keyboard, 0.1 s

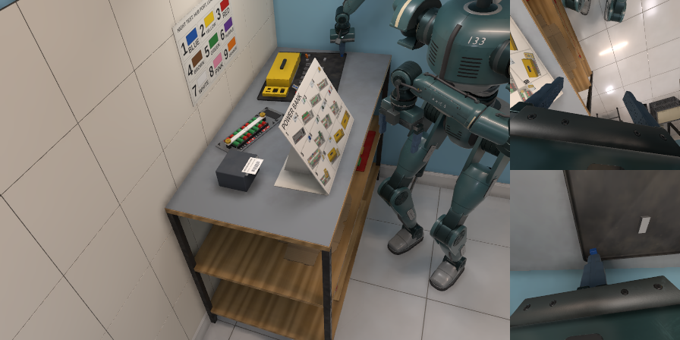R 292 1017 1875, 4 97 25, -99 0 13, 0. L 316 822 963, 0 100 0, 55 0 -84, 110. Base. Camera 1044, -9 68 73, 99 13 0

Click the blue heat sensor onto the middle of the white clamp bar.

R> f1 s1
